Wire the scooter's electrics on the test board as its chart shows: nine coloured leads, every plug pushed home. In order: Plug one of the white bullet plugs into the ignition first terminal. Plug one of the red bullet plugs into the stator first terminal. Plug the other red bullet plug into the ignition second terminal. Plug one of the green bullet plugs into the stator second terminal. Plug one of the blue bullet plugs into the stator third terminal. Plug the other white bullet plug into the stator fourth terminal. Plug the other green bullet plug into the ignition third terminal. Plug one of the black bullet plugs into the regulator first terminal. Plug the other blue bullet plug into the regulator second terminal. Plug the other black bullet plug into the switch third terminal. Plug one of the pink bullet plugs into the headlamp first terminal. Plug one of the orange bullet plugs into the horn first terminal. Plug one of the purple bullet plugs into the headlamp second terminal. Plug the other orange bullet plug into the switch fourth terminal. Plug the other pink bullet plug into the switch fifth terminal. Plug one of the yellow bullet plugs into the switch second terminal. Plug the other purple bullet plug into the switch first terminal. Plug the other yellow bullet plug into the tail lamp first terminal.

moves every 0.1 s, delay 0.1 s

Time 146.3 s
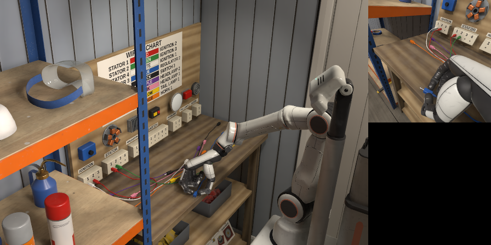C527 R517754596493591458401500516000t525551655i526582657m508561605r486557594l470556584e620651557

Rt501507496i501493495m501500495r500500496l501500496
Rt501509496i501492496r500500496
Ri501492497m500500495r500500496l501501496
Rm500500495r500500496l501501496
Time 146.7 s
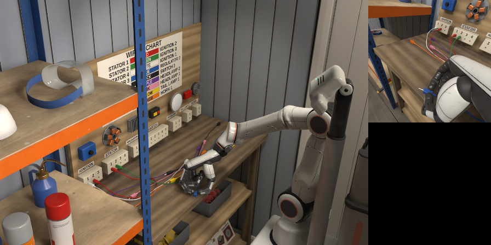C527 R517754596493591458401500516000t525552653i526581655m509561601r486557590l470556581e620651557

Rt501508497r500501496
Rm500500496r500501496l500501497
Rt501509496i501491496m500500496r500501496l500501497
R500498499t502511495i502489495m500500496r500501496l500501497
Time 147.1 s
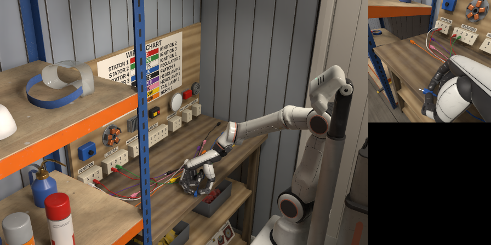C527 R517754596493591458401500516000t524552654i526580656m509561596r486557585l470557577e620651557

R500493490t503518492i504483491m500501497r499501497
R498486480t503520490i504481489m500501497r499502498l500501498
R490478475t503520490i501480489m500502498r499502498
R480471476t503521489i497480488m500502498l500501499
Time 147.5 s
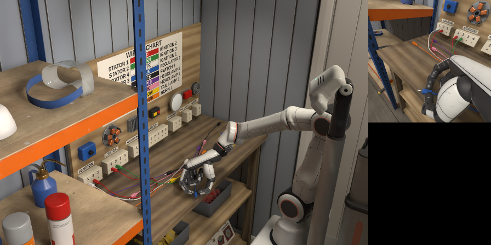C527 R517751591493591458401500516000t525553654i533579657m509562591r486559582l470558574e624652554

R465469486r500502498l500501499
R453470498500501500500i501480487
R450476507499507499500
R454483512499514498500
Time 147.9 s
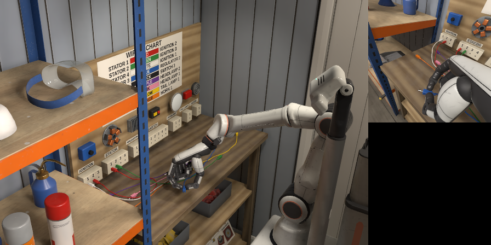C527 R503739585494591459401501517000t523553654i528580657m509564589r486561580l469560572e624651558

R463489513499520497500
R470492512499523497500t507521489
R476495510499523498500
R478496510499523498500
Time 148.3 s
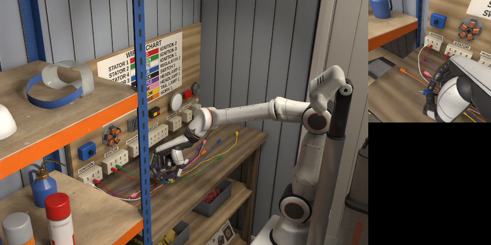C527 R485734589489591459409508541000t521553654i526580657m509564589r486561579l469560572e616650563

R480498510498523497500
R481498510497524497500
R482500510497525497500
R482501510497525497500
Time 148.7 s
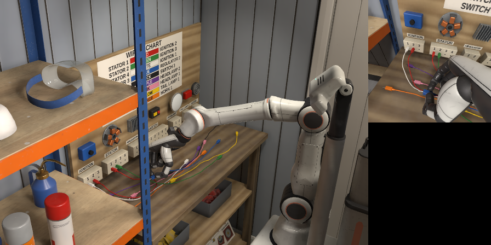C527 R475732593480590460429515569000t523553654i526580657m509564589r486561579l469560572e612650566

R482501511497527497500
R483502512496527498500
R485503512496527498500
R486504512496526498500
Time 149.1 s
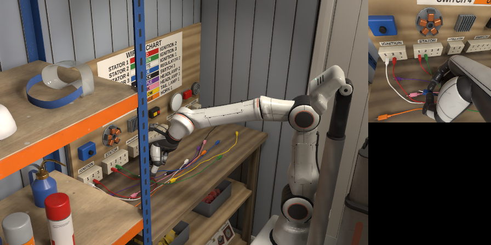C527 R467732597468588465462522590000t523553654i526580657m509564589r486561579l469560572e603650568

R486505512495526499500
R487506513495527500500
R488506515495526501500t507521489
R488507517495526501500
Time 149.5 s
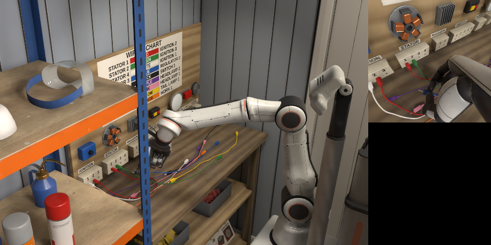C527 R460734602457586473500530595000t523553654i526580657m509564589r486561579l469560572e593652569

R487509520495526501500
R487510523495525502500
R488510527497521502500
R489510531498516502500
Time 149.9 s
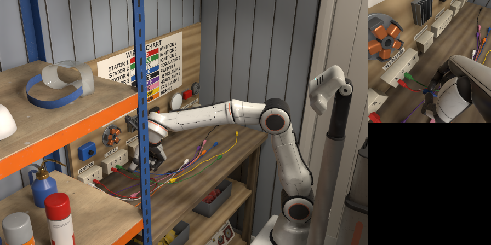C527 R453738611447583485535538586000t524553655i526580657m509564589r486561579l469560572e580655572

R490508529499509502500
R493506524
R497502514
hold
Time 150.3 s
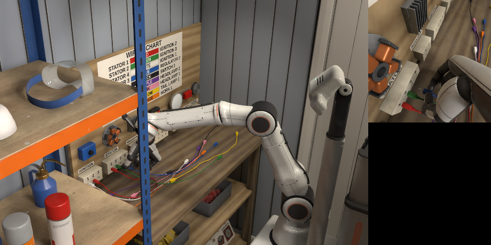C527 R448742624444582491547541578000t525553655i526580657m509564589r486561579l469560572e572660576

hold
hold
hold
hold
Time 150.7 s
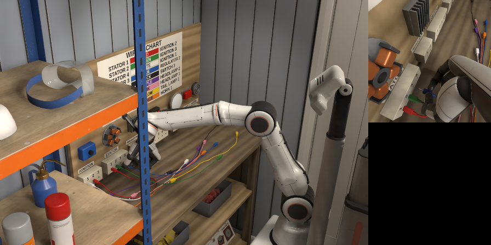C527 R448742625443582491547540579000t525553655i526580657m509564589r486561579l469560572e571660576

hold
R502499500
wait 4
R500498501500499500500
R498499503500498501500
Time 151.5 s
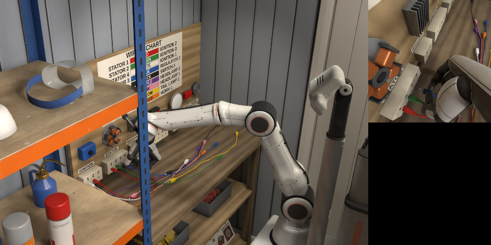C527 R448742625443582491547540579000t525553655i526580657m509564589r486561579l469560572e572660576

R497499504500498501500
R497499504500498501500
R497498504
R497498504
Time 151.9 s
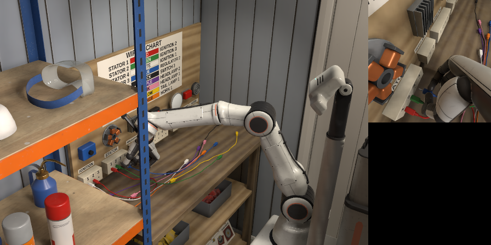C527 R446742626443581490544541580000t525553655i526580657m509564589r486561579l469560572e571660577

R497498503
R498499502
R498500502
R498499502
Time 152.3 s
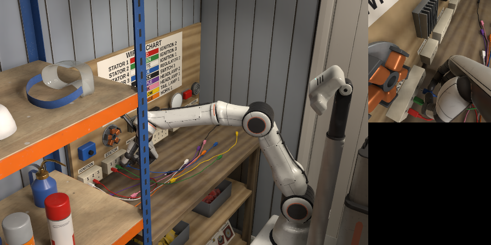C527 R444742627443581490543541580000t525553655i526580657m509564589r486561579l469560572e569661578

R499498502
hold
R500498501
hold
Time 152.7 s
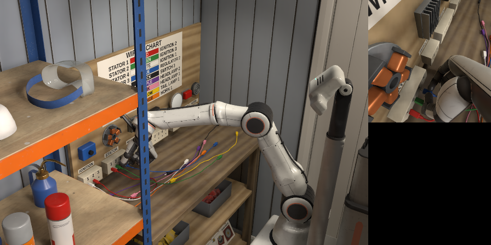C527 R444742628443581490544541580000t525553655i526580657m509564589r486561579l469560572e569661578

hold
R499499502
R497499503
R496498503
R496498503
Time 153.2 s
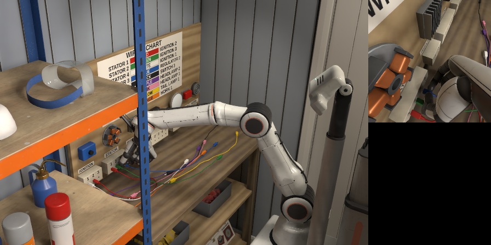C527 R443743629443581490544541580000t525553655i526580657m509564589r486561579l469560572e568662578

R495499504
R494499505
R494499505
R495499504
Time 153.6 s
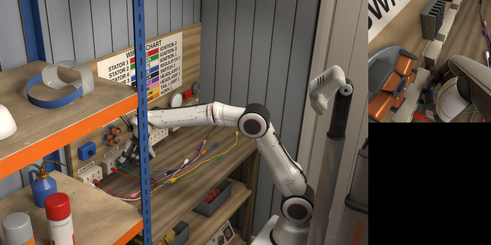C527 R441742629443581490544541580000t524553655i526580657m509564589r486561579l469560572e566663579

hold
Rt503521488
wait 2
R498500502
R500499501
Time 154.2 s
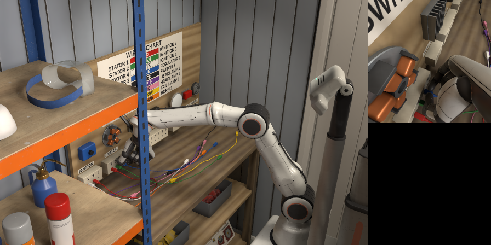C527 R441742630443581490544541580000t523552654i526580657m509564589r486561579l469560572e566663579

R502499499
R503499498500499500500
hold
hold
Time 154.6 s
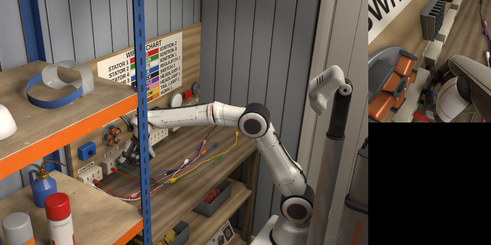C527 R441742630442581490543541580000t524552655i526580657m509564589r486561579l469560572e567663579

Rt502516492i503484491
Rt501506497i501494497
Rt500499500i500501500
Rt500498500
Rt500498500i500502500
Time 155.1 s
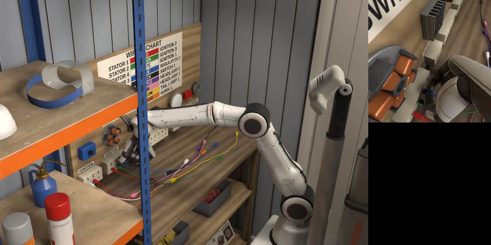C527 R441742629443581490543541580000t524551655i526581657m509564589r486561579l469560572e567662579

Rt500498500i500502500
Rt500494500i499506499m500499502r500499502l500499502
Ri499506499m500499508l500500504
Rt500497500m500499508r500497508l500498505
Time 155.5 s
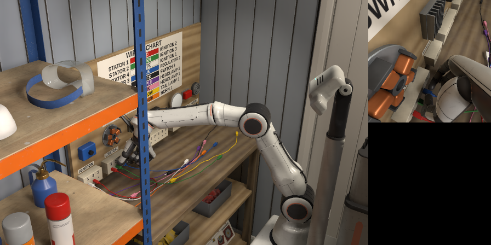C527 R442742629443581489543541580006t524547655i525585657m509564590r486560580l469559573e567662579

Ri500501500m500500509r500498506l501497508
Rm499499508l501498505
Rm500498506r500498505l501500504
Rm500499505l501500502
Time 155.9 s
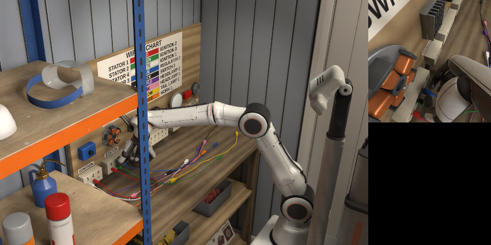C527 R442742629443581489543541580008t524545655i525588657m509562602r486558587l469557581e567662579

Rr500499504l500500502
Rr500500503l500499502
R503498500t500502500i500498500r500501503l501499502
R511493499t500503499i500497499m500500499r500501501l501499501
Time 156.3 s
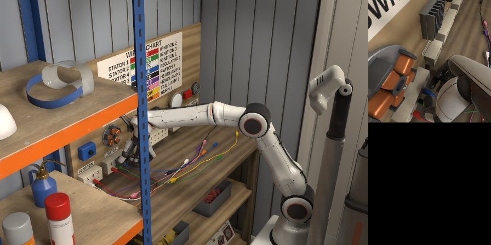C527 R442742629443581489543541580008t524545655i525588657m509562605r486556592l469556583e567662579

R521486498500501500500t500502500i500498500m499500500r500501501l501499501
R530479498502508499500t500503499i500497499m500500499r500500499l500500499
R536478500504515496500t500500501i500500501m500500501r500500501l500500501
R537481502504521495500t500499500
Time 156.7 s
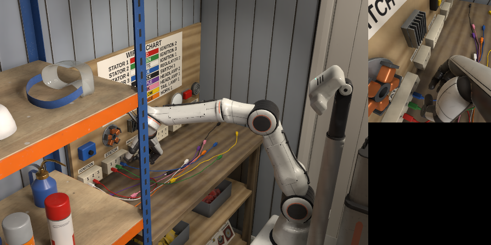C527 R452736629443582496550539577003t524549654i525585656m509561605r486557593l470555584e574659577

R536486506504524494500l500500501
R535490508504525493500
R534493510504526492500
R532498511503526492500
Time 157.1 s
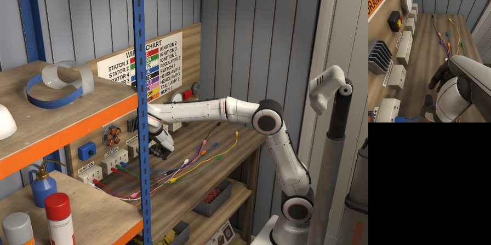C527 R468730633452586519576530557005t524547654i525586657m509561605r486557594l469555585e577657574

R531502512502526492500
R531504513502526492500
R530506513502525492500
R530510513501526491500
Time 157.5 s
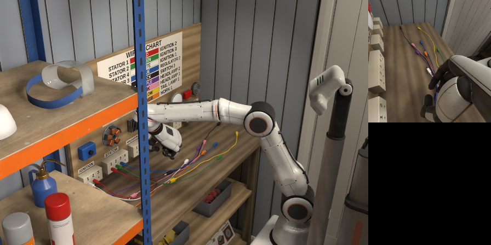C527 R482731639472589537595519525005t524547654i525586657m509561605r486557594l469555585e570660576

R530513514500526491500
R527516514500525492500
R527519514499525492500
R523521513499522493500
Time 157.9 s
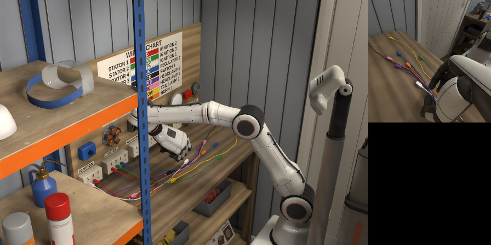C527 R496737645498591542599508489005t524547654i525586657m509561605r486557594l469555585e562666583

R519521512499518494500
R514521510499511496500
R510519509500505498500
R506512505
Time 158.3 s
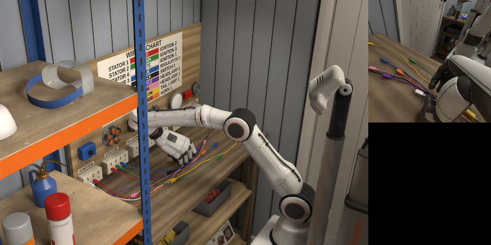C527 R503746650514591540594500467005t524547654i525586657m509561605r486557594l469555585e556673590

hold
hold
hold
hold
R504500504
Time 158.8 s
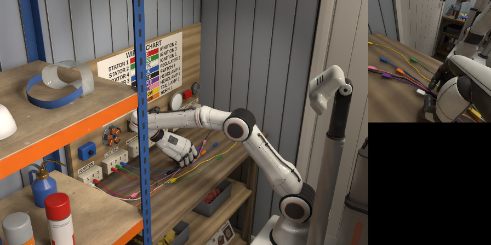C527 R504748651514590540594500467005t524547654i525586657m509561605r486557594l469555585e556673591

R507501508
R507503509
R506505508
R505508506
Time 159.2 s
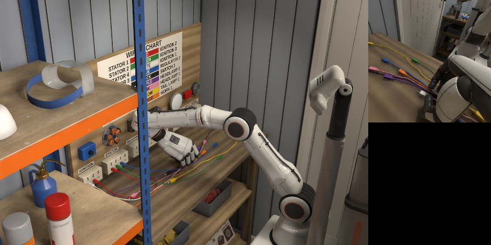C527 R506749654514591540594500467005t524547654i525586657m509561605r486557594l469555585e557673592

R503509504
R502508501
R502506500
R501505500499500501500
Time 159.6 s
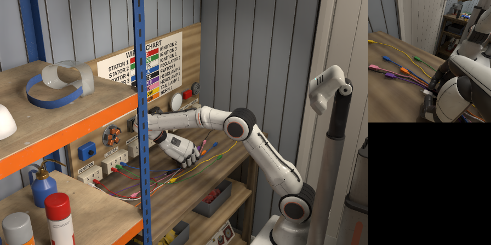C527 R507753656514590540594500466005t524547654i525586657m509561605r486557594l469555585e556674593

R501503500
R501501500
Ri500500499
hold
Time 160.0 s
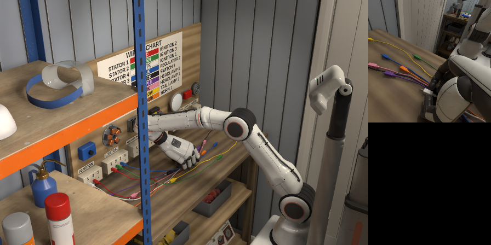C527 R507755655514591539594500466005t524547654i525586656m509561606r486557594l469555585e556674593

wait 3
Rt500503500i500498500
R501500500t500505500i500496500
hold
Rt500504500i500496500
Ri501495500
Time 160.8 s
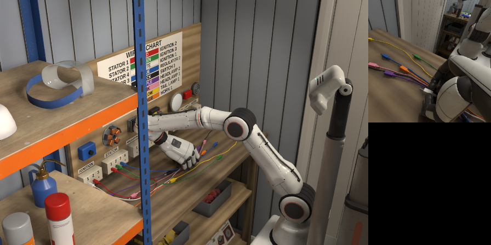C527 R507755655514591539594500466000t524551654i525584656m509561606r486557594l469555585e556674593

Rt500498500i500499500
Rt500502498i500496498m500501499r500500498l501500499
Rt501507497i501493497m500500496r500500496l501500496
Rt501510496i502490496m500499495r500500496
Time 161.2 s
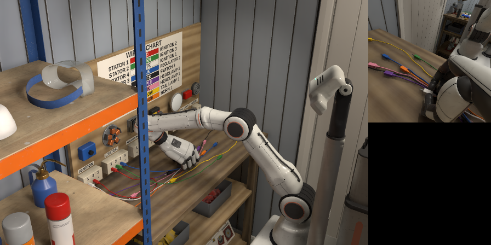C527 R507755655514591539594500466000t524551654i526582656m509562605r486557593l470555585e556674593

Rm500500495r500500496l501501496
Rt501509496m500500495r500500496l501501496
Rm500500495r500500496
Rm500500496r500501496l500501497
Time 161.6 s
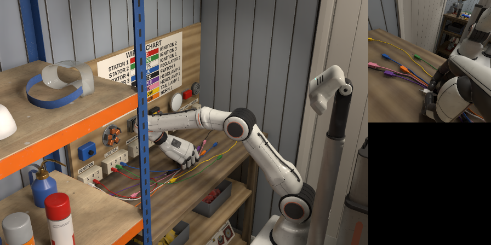C527 R507755655514591539594500466000t524553654i526581656m509562598r486557588l470556579e556674593

R501499500t502511495i502489494m500500496r499501496l500501497
R501496500t503517492i503484491m500500496r499501496l500501497
R501493500t503518491i503483490m500500496r499501496l500501497
R501491500i503482490m500501497l500501497
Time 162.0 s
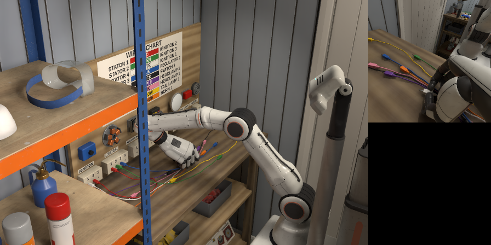C527 R507754655514591539594500466000t524553654i527581656m509561593r486557583l470558575e556674593

R501490500t503518491m500502498r500502498
R501490500m500502498r500502498l500501498
R501491500
Rr499502499
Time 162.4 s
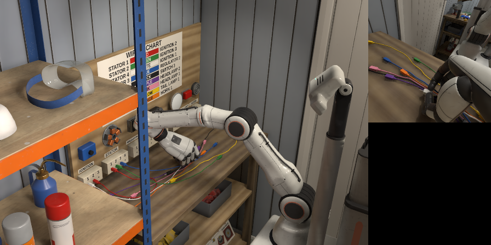C527 R507750655513591539594501466000t524553654i526581657m509564590r486559580l469559572e557673593

R501498500
hold
hold
R498488498500498500500t503520489i504481488
R495478496501496501500i504480488
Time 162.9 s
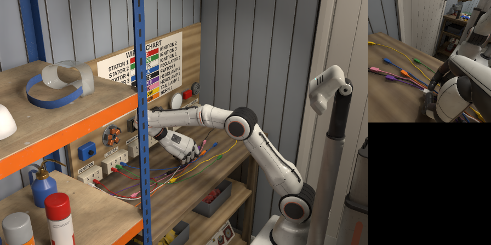C527 R507749655514591539594500466000t524553654i526581657m509564589r485561580l469559572e557673592

R489476493501489504500t503521489
R483481489501482506500
R476484484501478507500
R473488482500476508500
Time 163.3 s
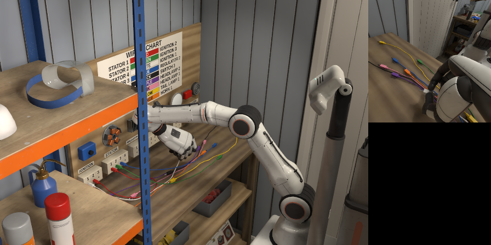C527 R501741653502591542598506482000t524553654i526581657m509564589r485561580l469559572e561668587

R470492481499474508500
R470494480498474509500
R469496480497474509500
R468497481497474509500
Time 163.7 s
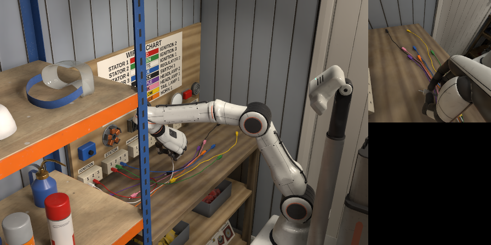C527 R487737644477590536597517519000t523553654i526581657m509564589r485561580l469559572e569662579

R467498481496474508500
R467499482496474508500
R467501485495474508500
R468502488494475507500
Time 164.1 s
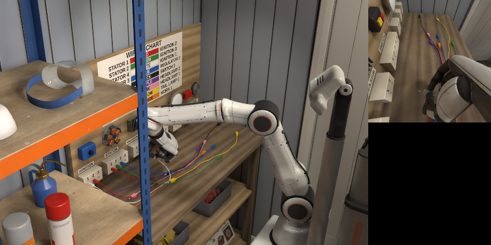C527 R471737635456588519580528553000t523553654i526581657m509564589r485561580l469559572e574658576

R471504493495478506500
R473507497495482506500
R478510502497488504500
R483510506499494502500
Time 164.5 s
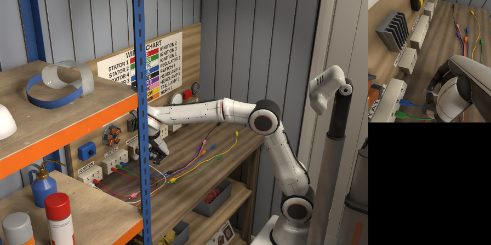C527 R457739629447585496557539572000t523553654i526581657m509564589r485561580l469559572e574658577

R491507504499498502500
R498502502
hold
hold
